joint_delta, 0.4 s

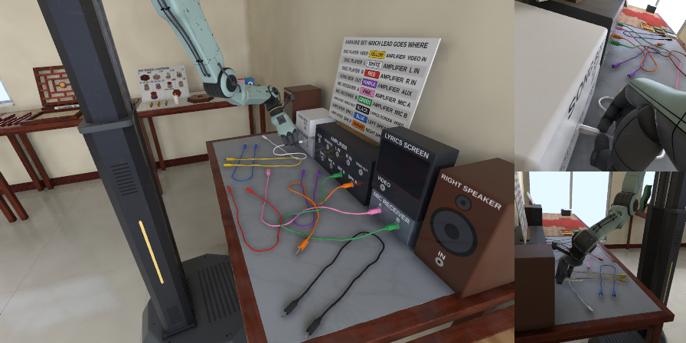R joints -35 22 55 -35 -92 149, 565 166 824, 36 -1 -93, -23 -97 -7, 0, tips 20 45 128, 25 64 130, 8 53 78, -14 50 70. Torso joints 803. Base. Camera 15 -816 1310, 29 82 -49, 93 -37 -6

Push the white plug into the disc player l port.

R504508489498510499501t505519489i504482489m500501498r500502498
